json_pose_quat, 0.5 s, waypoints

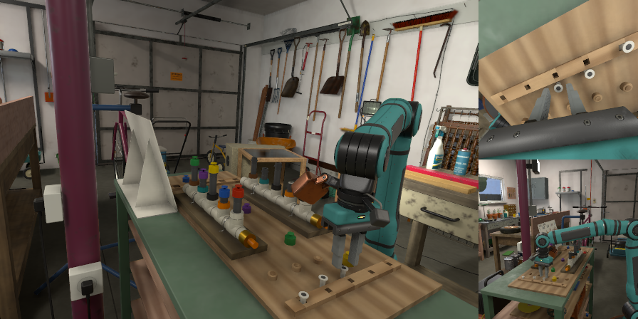R 632 219 55, 0 0 -100, 97 -24 0, 32. Camera 1126 525 376, -55 -80 -22, -83 55 6
{"arm": {"position": [0.632, 0.219, 0.055], "rotation": [0.000, -0.787, -0.617, 0.000], "gripper": 0.032}}

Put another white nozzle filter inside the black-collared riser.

{"arm": {"position": [0.633, 0.219, 0.044], "rotation": [0.000, -0.787, -0.617, -0.001]}}
